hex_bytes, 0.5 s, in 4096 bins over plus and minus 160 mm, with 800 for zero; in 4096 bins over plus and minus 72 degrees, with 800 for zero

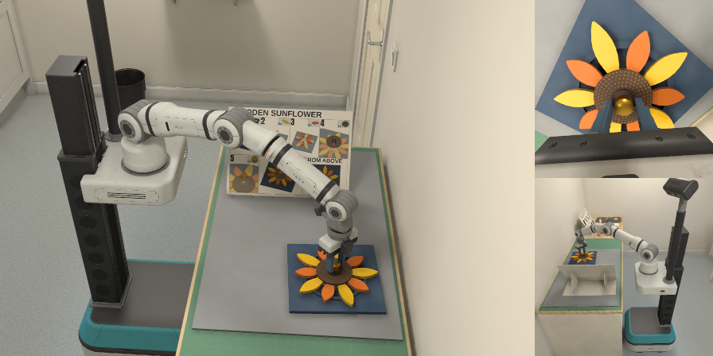R 215 1269 1247, 0 100 1, 77 -1 64, 36. Base. Camera 1339, 1 61 79, 100 -1 0

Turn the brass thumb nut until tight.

7FD809809800800800D00800800800
